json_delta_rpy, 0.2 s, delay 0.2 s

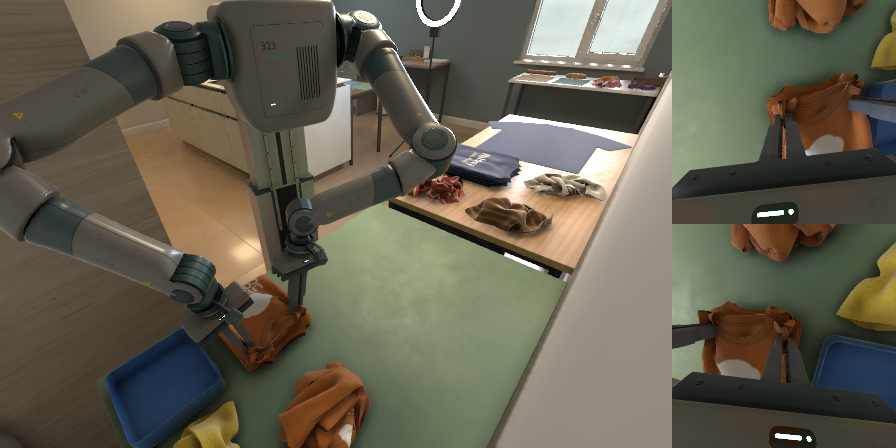R 438 -328 61, -5 20 -98, 26 -95 -20, 7. L 396 -179 62, 6 -21 -98, 26 -94 22, 7. Base. Camera 931 -342 699, -72 40 -57, 51 86 -4

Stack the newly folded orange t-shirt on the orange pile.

{"right": {"position": {"x": 0.2, "y": -2.4, "z": 3.9}, "grip": 0.21}, "left": {"position": {"x": -0.6, "y": 2.1, "z": 4.5}, "rotation": {"roll": 0.2, "pitch": 0.1, "yaw": 0.0}, "grip": 0.34}}
